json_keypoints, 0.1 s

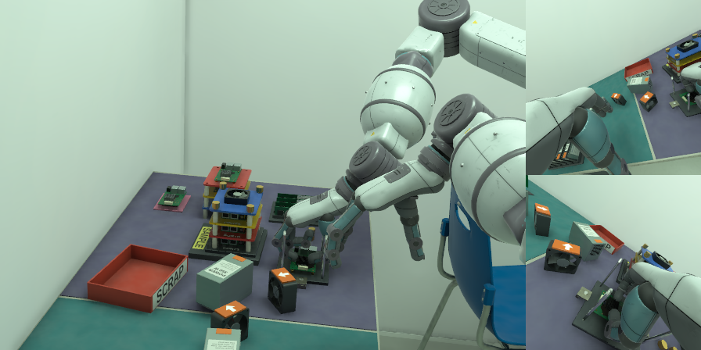R 697 -321 16, 6 -1 -100, 96 -27 6, 7, tips 24 39 132, 26 79 134, 9 53 85. L 641 -50 179, 0 0 -100, -100 0 0, 119, tips 22 14 152, 30 -130 154, 6 -130 154. Camera 1000 915 695, -15 -92 -36, -99 15 5
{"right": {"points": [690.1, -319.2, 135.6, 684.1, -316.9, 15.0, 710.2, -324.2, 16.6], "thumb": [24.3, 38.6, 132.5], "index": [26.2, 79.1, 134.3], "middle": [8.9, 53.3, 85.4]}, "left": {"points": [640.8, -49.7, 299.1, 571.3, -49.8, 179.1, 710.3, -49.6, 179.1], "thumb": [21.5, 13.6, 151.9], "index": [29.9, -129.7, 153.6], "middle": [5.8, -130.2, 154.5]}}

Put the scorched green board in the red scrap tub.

{"right": {"points": [689.9, -319.1, 147.6, 687.6, -317.9, 27.2, 706.8, -323.2, 28.4], "thumb": [24.4, 42.7, 131.1], "index": [27.2, 75.1, 133.3], "middle": [8.9, 53.3, 81.4]}, "left": {"points": [640.6, -49.6, 299.2, 571.1, -49.7, 179.2, 710.1, -49.5, 179.2]}}
